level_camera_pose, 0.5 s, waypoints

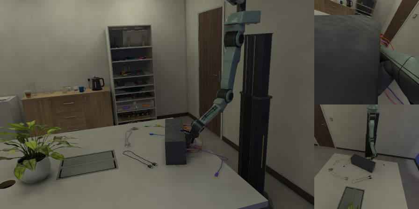R 175 782 1649, -28 96 5, 10 -3 99, 3, tips 23 40 129, 24 70 132, 8 54 76, -13 52 68. Base. Camera 1574, -1 26 97, 100 5 0
R544695662472596505510497599003t500500500i500500500m500500500r500500500 B500500500

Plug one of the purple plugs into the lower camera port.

R543696662472596505508497600000t505529481i506472478m500500501
